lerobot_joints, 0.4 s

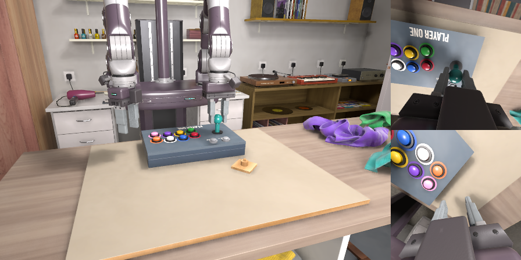R joints 0 1 41 99 0 39 -52, 396 -186 105, 0 0 -100, 79 -62 0, 45. L joints -15 11 27 104 0 38 -165, 404 97 107, 0 0 -100, 1 100 0, 33. Torso joints 687. Base. Camera 1133 -192 353, -90 26 -34, 28 96 0
{"right_j1.pos": -0.4, "right_j2.pos": 0.6, "right_j3.pos": 41.2, "right_j4.pos": 99.3, "right_j5.pos": 0.3, "right_j6.pos": 38.7, "right_j7.pos": -51.8, "right_grip.pos": 48, "left_j1.pos": -15.2, "left_j2.pos": 11.5, "left_j3.pos": 26.6, "left_j4.pos": 104.1, "left_j5.pos": -0.3, "left_j6.pos": 37.6, "left_j7.pos": -165.3, "left_grip.pos": 35, "t1.pos": 686.6, "forward.pos": 0.0, "left.pos": 0.0, "turn_left.pos": 0.0}

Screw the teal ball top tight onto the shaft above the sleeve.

{"right_j1.pos": -0.4, "right_j2.pos": 0.6, "right_j3.pos": 41.2, "right_j4.pos": 99.3, "right_j5.pos": 0.3, "right_j6.pos": 38.7, "right_j7.pos": -51.8, "right_grip.pos": 48, "left_j1.pos": -15.3, "left_j2.pos": 11.5, "left_j3.pos": 26.5, "left_j4.pos": 104.0, "left_j5.pos": -0.3, "left_j6.pos": 37.9, "left_j7.pos": -159.2, "left_grip.pos": 49, "t1.pos": 686.6, "forward.pos": 0.2, "left.pos": 0.1, "turn_left.pos": 0.0}
